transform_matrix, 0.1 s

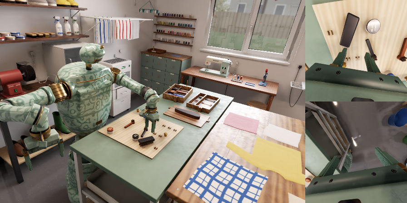R 432 -527 174, 1 0 -100, -21 -98 0, 110. L 559 53 90, -1 0 -100, -94 34 1, 54. Base. Camera 1107 -828 757, -48 77 -42, 83 55 7
right matrix: 0.979 -0.205 0.007 0.432 -0.205 -0.979 0.001 -0.527 0.007 -0.003 -1.000 0.174; gripper: 0.110
left matrix: -0.340 -0.941 -0.005 0.559 -0.941 0.340 0.003 0.053 -0.001 0.006 -1.000 0.090; gripper: 0.054
base: 0.000 0.000 0.000

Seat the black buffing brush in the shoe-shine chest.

right matrix: 0.979 -0.205 0.007 0.432 -0.205 -0.979 0.002 -0.527 0.007 -0.004 -1.000 0.174
left matrix: -0.444 -0.896 0.003 0.574 -0.896 0.444 -0.005 0.010 0.004 -0.005 -1.000 0.084
